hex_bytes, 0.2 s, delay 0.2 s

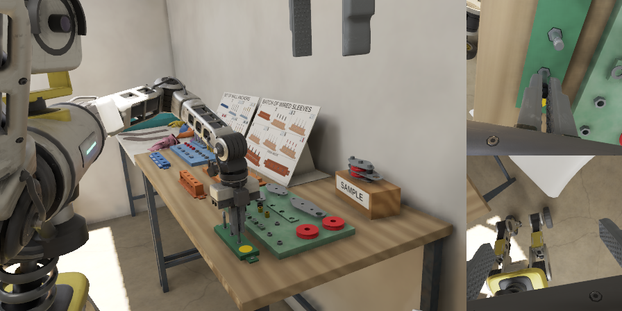R 89 -2 364, 0 100 0, 18 0 -98, 110. L -24 415 808, -1 100 1, 90 0 43, 7. Base. Camera 1308, -2 27 96, 100 9 0

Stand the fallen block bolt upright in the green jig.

80080080080080080000080080080080680A801C94800800800
